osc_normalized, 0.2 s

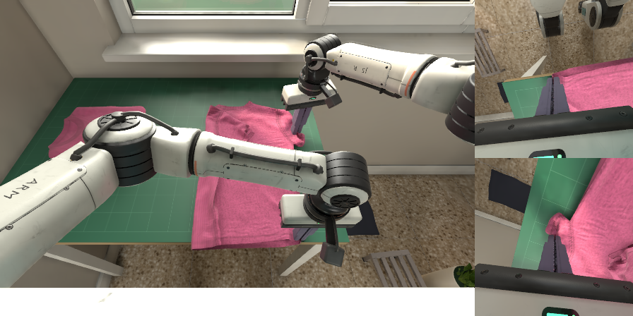R 614 -186 776, 5 0 -100, -21 98 -2, 2. L 290 -145 775, 0 0 -100, 0 100 0, 3. Base. Head 0 55. Camera 141 0 1295, 57 0 -82, 0 -100 0

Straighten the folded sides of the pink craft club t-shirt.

[0.002, 0.002, 0.001, -0.003, -0.004, -0.001, 0.98, -0.002, 0.003, 0.000, -0.012, 0.000, 0.000, 1.00, 0.000, 0.000, 0.000, 0.000, 0.000]
